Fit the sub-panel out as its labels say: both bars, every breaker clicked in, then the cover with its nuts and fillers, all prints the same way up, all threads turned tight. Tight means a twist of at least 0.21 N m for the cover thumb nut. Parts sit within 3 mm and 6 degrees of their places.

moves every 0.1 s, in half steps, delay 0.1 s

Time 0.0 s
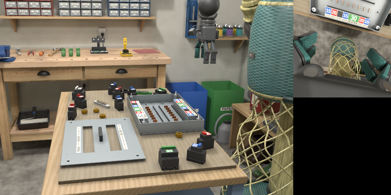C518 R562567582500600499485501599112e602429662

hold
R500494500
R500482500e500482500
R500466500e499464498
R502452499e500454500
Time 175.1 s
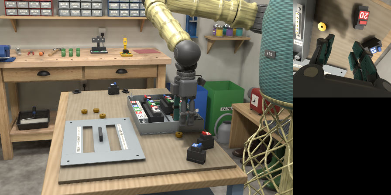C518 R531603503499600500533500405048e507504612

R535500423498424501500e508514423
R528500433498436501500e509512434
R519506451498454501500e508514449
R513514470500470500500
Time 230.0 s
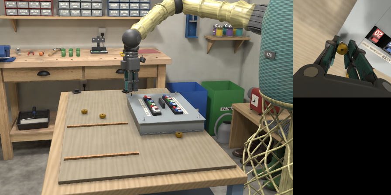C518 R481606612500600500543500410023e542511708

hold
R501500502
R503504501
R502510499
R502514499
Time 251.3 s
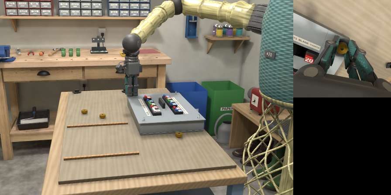C518 R481612612499600499473501596024e541512708

R502500499499564498500
R502500499500562500500
R501500497500564500500
R501500497500564500500e500504500
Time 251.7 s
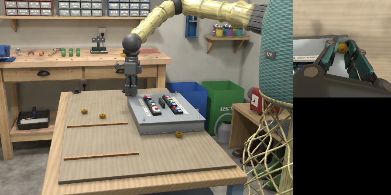C518 R481612612499600499521501598024e541512708

R501500497500564500500
R502500499499564498500
R500500500499564498500
R502500499500560500500e500504500
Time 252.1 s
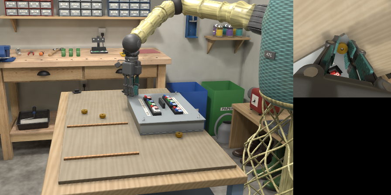C518 R481612612500600499564501577024e541512708

R502500499500546500500
R502500499500532500500
R500500500500490500500
hold
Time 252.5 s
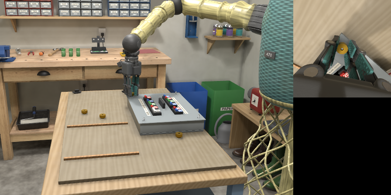C518 R481612612499600499582501557024e541512708

hold
hold
hold
R502498499500500500520
hold
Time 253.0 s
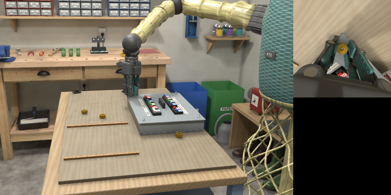C518 R481612612500600499577501564024e541512708

hold
R499500498
R499498498
R501490497
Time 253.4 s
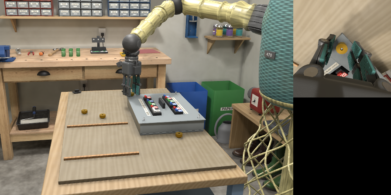C518 R481612612500600499577501564044e541512708

R499478498501498502500
R494464496501494502500
R484460491500486500500e496490493
R466472482502470499500e483492481
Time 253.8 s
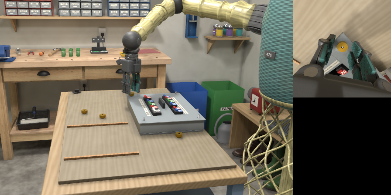C518 R481607612499600499576501565044e542510708

R446488472502454499500e466494461
R428496461500438500500e453492444
R415498455500426500500e448494435
R410500453500420500500e446500428
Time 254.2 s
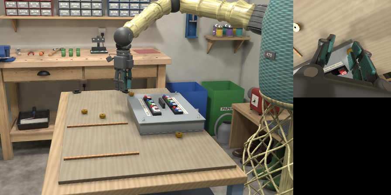C518 R470604606500600499551501586044e535508700

R407500451501418502500e446504423
R405500450501418502500e450508422
R405500452501418502500e451514419
R410498455501422502500e456516422
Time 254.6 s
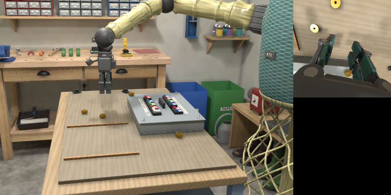C518 R452604598501600500500500600044e523509684

R421500460499428503500e463516430
R438508466499442503500e472518442
R454520478501460504500e481520458
R472536486501478504500
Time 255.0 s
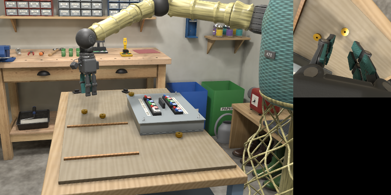C518 R433604588501600499444501583044e515513668

R487542494501488502500
R497534499
R500518500
hold
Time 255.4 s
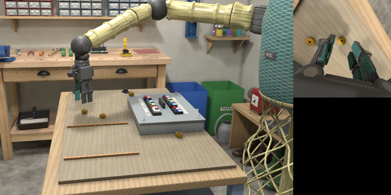C518 R429612586500600500434500575044e513517663

hold
hold
R501500497498496501500
R501500497498490501500
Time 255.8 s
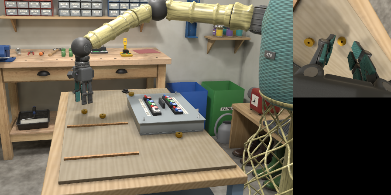C518 R429613586500600500435500576044e513518663

R501502497500478500500
R501508497500470500500e501510502
R501526497500474500500e497522497
R500540500500482500500e496524493
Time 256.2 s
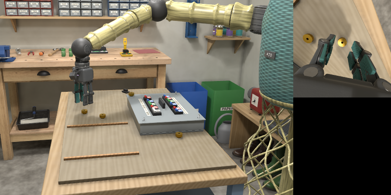C518 R429614586500600499423500563044e513519663

R500548500e498524494
R502544499501498502500
R502530499
R501514497
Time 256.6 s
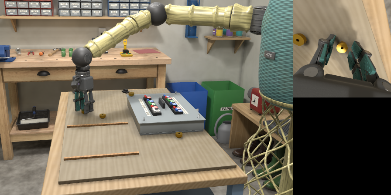C518 R429624586500600500419500559044e512524662

R500506500
hold
hold
R502498499500500500474
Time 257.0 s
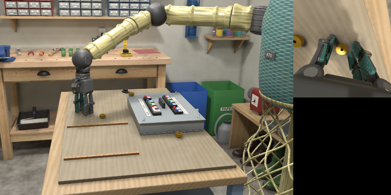C518 R429626586499600500419500559044e512524661

hold
hold
hold
hold
R501494497
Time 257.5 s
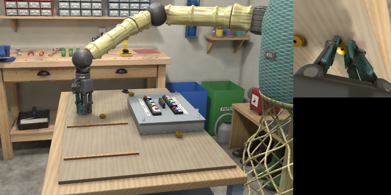C518 R429626586499600500419500559024e512524661

R501486497500500500490
R500470500
R500454500e503482508
R502446499e503480509
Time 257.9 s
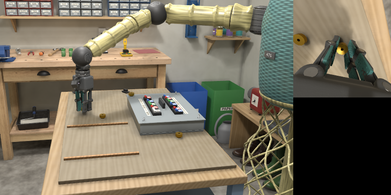C518 R429623586499600500419500559024e512523662

R502448499e506476511
R502464499e501484504
R499480498
R499492498
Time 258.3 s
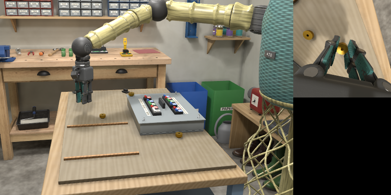C518 R429612586499600500419500559024e513518664

hold
hold
R502492499
R501482497
R505464496500496500500
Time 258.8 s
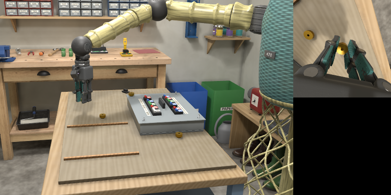C518 R429611586500600500419500559024e513518664

R510454492500488500500
R522458484500474500500e505482509
R533472474500458500500e502492506
R545488464502442499500e501500504
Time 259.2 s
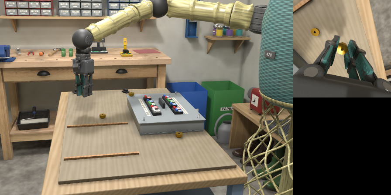C518 R431603584499600499414500550024e514514665

R555496456499428498500
R562500451499422498500
R563498451500418500500e499498498
R563498449500416500500e499500496
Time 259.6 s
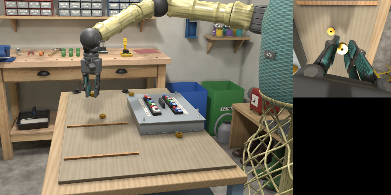C518 R442602575500600499400500503024e514513666

R563500449499418498500e498502494
R563498449499418498500e497500492
R563498451500418500500e497498491
R563498451500418500500e495498487
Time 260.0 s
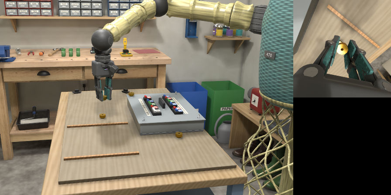C518 R455602564500600500417500444024e514513664

R565500448499416498500e494500483
R565500448499416498500e493500479
R563498449500418500500e492500477
R562498451500418500500e492500475
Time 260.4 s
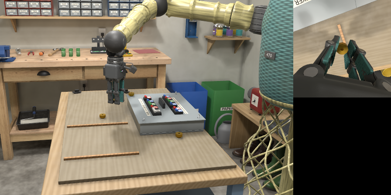C518 R467602555500600500459500409024e512512661

R563500451500418500500e491502474
R563500451499418498500e491504474
R563500451499418498500e491500467
R558500453500422500500e491500467
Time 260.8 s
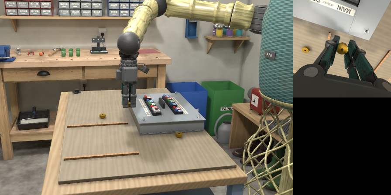C518 R482602543500600500527500404024e511513655

R553500458500430500500e492502471
R543504466499444498500e493504473
R530512475499460498500e494510483
R516516486500478500500
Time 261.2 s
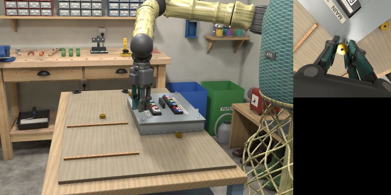C518 R494602534500600500571500430024e509513648

R508518493498490501500
R503510497
hold
R503500501
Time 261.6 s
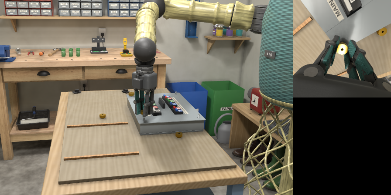C518 R496606532500600500578500438024e508515647

hold
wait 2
R500500500
R498500501
R498506501
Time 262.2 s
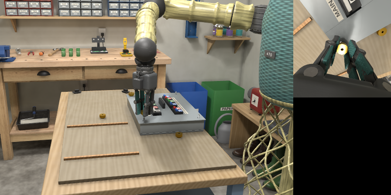C518 R496606532500600499578500438024e508515647

R500512500
R502514499
R502514499
R500516500
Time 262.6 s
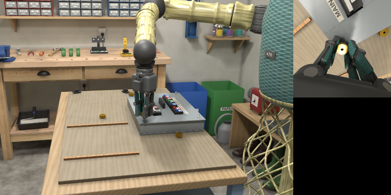C518 R496608532500600500578500438024e508515646

R500516500
R500512500
R500506500
R500502500
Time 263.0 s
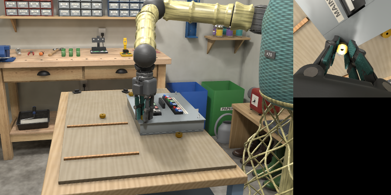C518 R496611532500600500578500438024e508517646

hold
hold
R500500500
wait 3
R500502500500524500507
R500502500500550500500e500500500
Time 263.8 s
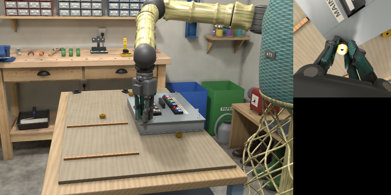C518 R496611532500600500578500438024e508517646

R500502500502574499500e499504498
R500504500502592499500
R500504500500602500500e500498500
R500504500500604500500e500502500
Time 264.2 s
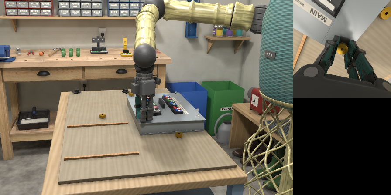C518 R496611532500600500547500411024e508516645

R500504500499602498500e500504500
R500504500499600498500e500504500
R500502500502602499500e499502498
R500502500502602499500
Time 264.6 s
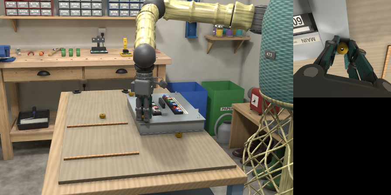C518 R496611532501600499464499407024e508516646

R500502500499602498500e501498502
R500502500499602498500e500506500
R500502500502602499500
R500502500502600499500e499500498
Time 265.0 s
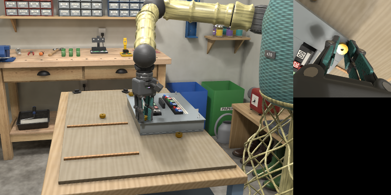C518 R496611532500600499414500449024e508516646

R500502500499600498500
R500502500499602498500e500504500
R500502500500602500500
R500502500502602499500e499502498
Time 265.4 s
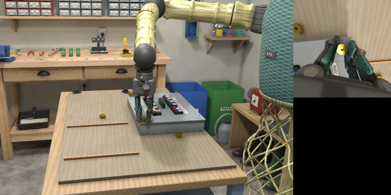C518 R496611532500600498405501531024e508515646

R500502500501600497500
R500502500499602498500e500502500
R500502500500602500500e500502500
R500502500500602500500
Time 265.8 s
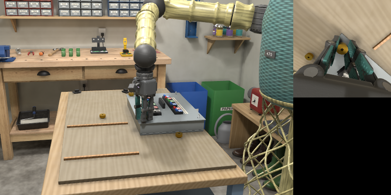C518 R496612532500600499452501587024e508515646

R500502500500602500500e500500500
R500502500500600500500
R500502500499600498500e499504498
R500502500499600498500
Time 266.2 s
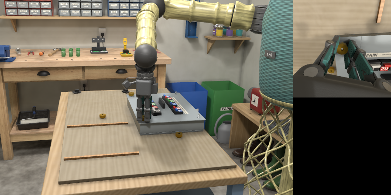C518 R496612532499600499525501597024e508514645

R500502500500600500500e500500500
R500502500502588499500
R500502500502572499500e499502498
R500502500500546500500
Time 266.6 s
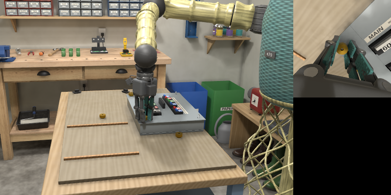C518 R496612532499600499582501557024e508514645

hold
hold
R500502500500474500511
R500502500500446500500e499506498
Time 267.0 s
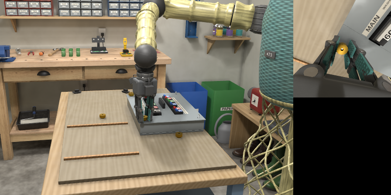C518 R496612532499600499592501539024e508514645

R500502500500422500500
R500500500500404500500e500500500
R502498499500396500500e500502500
R502498499500396500500e500506506
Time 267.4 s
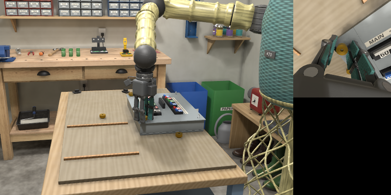C518 R496612532499600499559501580035e508514645

R499498498498396501500
R499500498499394503500e501502502
R500500500501394502500e500508500
R502500499500396500500
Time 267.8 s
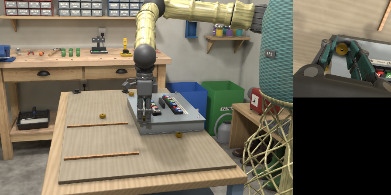C518 R496612532499600498486501599035e508515646

R500498500500396500500e500500500
R500500500501396502500
R500500500500396500500e500502500
R502498499500396500500e500504500
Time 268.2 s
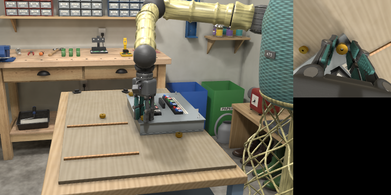C518 R496612532500600499420501560035e508515646

R502500499498394501500e500504500
R500498500498396501500e500500500
R500498500501396502500e499502498
R502500499501396502500e499504498
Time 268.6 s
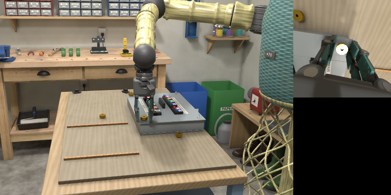C518 R496612532501600499401500486035e508515646

R502500499500396500500e499504498
R500500500500396500500e499504498
R500498500498396501500
R500498500498396501500e501500502
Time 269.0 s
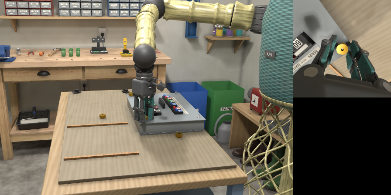C518 R496612532501600499431500427035e508516646

R499498498501396502500e499504498
R500500500501396502500
R500498500500394500500e500500500
R502498499500394500500e500504500
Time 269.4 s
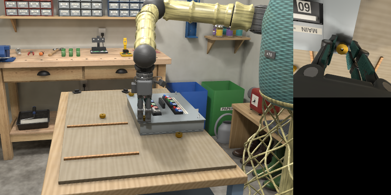C518 R496612532500600500512500401035e508516645

R502502499500396500500e499504498
R499500498500410500500e499500498
R500498500500428500486
R500498500498472501500e501502502
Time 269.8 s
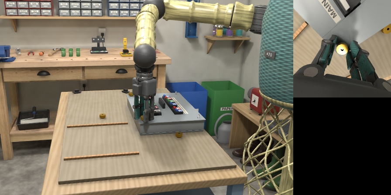C518 R496611532500600500576500435035e508516645

R500498500500524500500
R500500500500566500500e500502500
R500500500500592500500e500502500
R500500500500604500494e500502500
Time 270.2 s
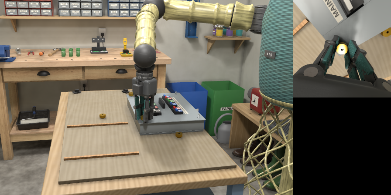C518 R496611532500600500576500435026e508516645

R500500500500606500500e500500500
R500500500500604500500e500500500
R500500500499604498500
R500500500499604498500e501500502
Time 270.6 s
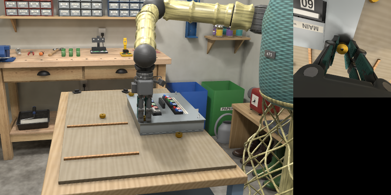C518 R496611532500600500501500400025e508516646

R500500500502604499500e500502500
R500500500502606499500e499504498
R500500500501606497500
R500500500499604498500e501496502
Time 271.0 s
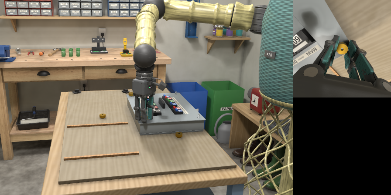C518 R496611532500600499430499428025e508516646

R500500500502604499500e500500500
R500500500502604499500
R500500500499604498500e501496502
R500500500499604498500e500504500
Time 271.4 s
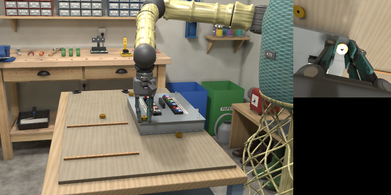C518 R496611532500600499400500498025e508515646

R500500500500606500500e500502500
R500500500502604499500
R500500500499604498500e500500500
R500500500500604500500e500502500
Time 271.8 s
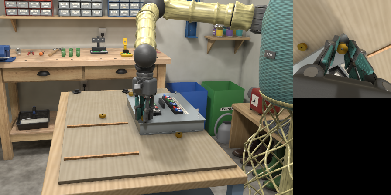C518 R496611532500600498421501562024e508515646

R500500500500606500500e500500500
R500500500499606498500
R500500500499604498500e500500500
R500500500500604500500
